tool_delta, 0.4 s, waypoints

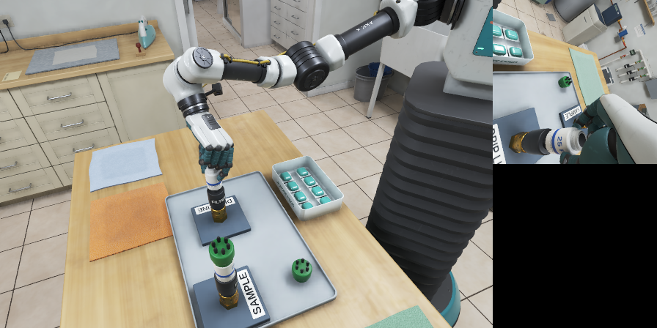R -99 473 548, -20 94 -27, 81 0 -59, 19, tips 15 22 124, 15 68 125, 6 45 63, -10 42 56, -22 42 51. Base. Camera 656, -3 64 77, 100 5 0

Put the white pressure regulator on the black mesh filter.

R504500510500500500485t501518496i503483495m500500500r500500500l501499501 B500500500
